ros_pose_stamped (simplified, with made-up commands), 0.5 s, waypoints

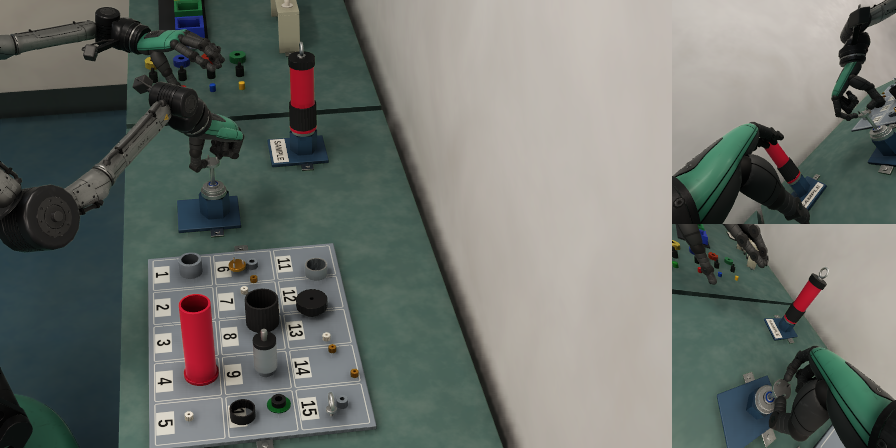R 547 -60 104, -3 11 -99, 95 31 1, 14, tips 18 26 107, 18 66 108, 7 45 62, -10 43 56, -22 42 51. L 619 166 155, 39 -60 -70, -39 59 -71, 96, tips 15 12 123, 21 -106 124, 4 -106 125, -12 -107 122, -28 -104 102. Base. Camera -124 -1665 1184, 41 71 -58, 86 -50 0
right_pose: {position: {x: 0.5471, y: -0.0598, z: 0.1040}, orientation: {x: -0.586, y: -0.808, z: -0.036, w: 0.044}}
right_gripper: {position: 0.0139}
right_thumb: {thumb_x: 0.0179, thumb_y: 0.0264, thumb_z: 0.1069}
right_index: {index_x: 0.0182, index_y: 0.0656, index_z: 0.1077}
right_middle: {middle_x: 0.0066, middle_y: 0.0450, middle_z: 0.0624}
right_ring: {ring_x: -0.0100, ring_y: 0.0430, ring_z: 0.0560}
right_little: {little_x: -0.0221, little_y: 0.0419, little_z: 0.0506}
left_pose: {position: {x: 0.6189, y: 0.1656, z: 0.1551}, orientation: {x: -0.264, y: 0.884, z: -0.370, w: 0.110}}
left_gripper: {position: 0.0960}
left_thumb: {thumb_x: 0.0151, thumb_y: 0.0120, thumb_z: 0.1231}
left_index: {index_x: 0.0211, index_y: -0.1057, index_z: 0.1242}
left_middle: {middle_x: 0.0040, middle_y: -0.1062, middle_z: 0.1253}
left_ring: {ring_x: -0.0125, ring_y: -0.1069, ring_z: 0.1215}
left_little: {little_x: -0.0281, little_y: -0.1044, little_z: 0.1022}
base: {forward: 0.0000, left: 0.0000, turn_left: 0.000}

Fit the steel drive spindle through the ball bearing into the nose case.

right_pose: {position: {x: 0.5462, y: -0.0620, z: 0.0925}, orientation: {x: -0.579, y: -0.814, z: -0.023, w: 0.037}}
right_gripper: {position: 0.0000}
right_thumb: {thumb_x: 0.0196, thumb_y: 0.0508, thumb_z: 0.0938}
right_index: {index_x: 0.0223, index_y: 0.0415, index_z: 0.0927}
right_middle: {middle_x: 0.0066, middle_y: 0.0451, middle_z: 0.0632}
right_ring: {ring_x: -0.0100, ring_y: 0.0431, ring_z: 0.0559}
right_little: {little_x: -0.0217, little_y: 0.0419, little_z: 0.0504}
left_pose: {position: {x: 0.6201, y: 0.1655, z: 0.1542}, orientation: {x: -0.265, y: 0.884, z: -0.370, w: 0.109}}
base: {forward: 0.0000, left: 0.0001, turn_left: 0.000}
